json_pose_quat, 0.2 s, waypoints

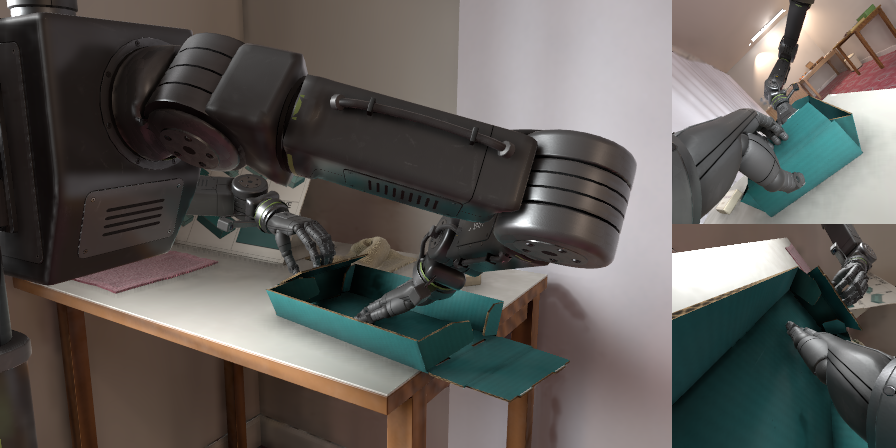R 420 -223 727, 11 2 -99, 26 97 5, 25, tips 46 87 62, 22 121 81, 4 129 85, -15 122 82, -33 103 71. L 466 -23 804, -11 -50 -86, 19 84 -51, 49, tips 12 -9 104, 18 -70 105, 3 -72 105, -11 -70 102, -23 -71 92. Base. Camera -332 -597 1082, 82 53 -20, 54 -84 -1
{"right": {"position": [0.420, -0.223, 0.727], "rotation": [0.053, 0.131, 0.990, 0.016], "gripper": 0.025, "thumb": [0.046, 0.087, 0.062], "index": [0.022, 0.121, 0.081], "middle": [0.004, 0.129, 0.085], "ring": [-0.015, 0.122, 0.082], "little": [-0.033, 0.103, 0.071]}, "left": {"position": [0.466, -0.023, 0.804], "rotation": [0.030, -0.107, -0.958, 0.265], "gripper": 0.049, "thumb": [0.012, -0.009, 0.104], "index": [0.018, -0.070, 0.105], "middle": [0.003, -0.072, 0.105], "ring": [-0.011, -0.070, 0.102], "little": [-0.023, -0.071, 0.092]}, "base": [0.000, 0.000, 0.000]}

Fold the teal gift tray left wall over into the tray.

{"right": {"position": [0.419, -0.226, 0.719], "rotation": [0.044, 0.129, 0.991, -0.007], "gripper": 0.010, "thumb": [0.047, 0.087, 0.062], "index": [0.022, 0.120, 0.082], "middle": [0.007, 0.106, 0.103]}, "left": {"position": [0.467, -0.022, 0.798], "rotation": [0.032, -0.107, -0.955, 0.274], "gripper": 0.046, "thumb": [0.012, -0.009, 0.105], "index": [0.018, -0.067, 0.105], "middle": [0.003, -0.070, 0.105], "little": [-0.023, -0.072, 0.091]}}
